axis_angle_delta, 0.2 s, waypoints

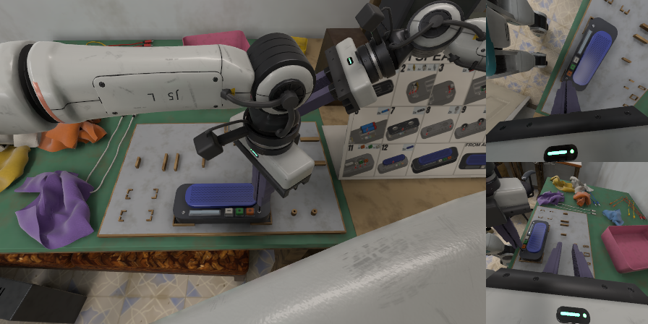R 454 -221 186, 31 71 -63, 93 -38 3, 26. L 320 -132 115, 0 0 -100, 97 25 -1, 2. Base. Head -21 54. Camera 138 -26 514, 55 -21 -81, -35 -94 0

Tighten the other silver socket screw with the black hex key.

right position: 0.0 0.0 0.0
left position: 0.0 0.0 0.4; rotation: -0.02 -0.05 1.00 6.3; gripper: 0.0
base: 0.0 0.0 0.0
head: -0.1 0.0
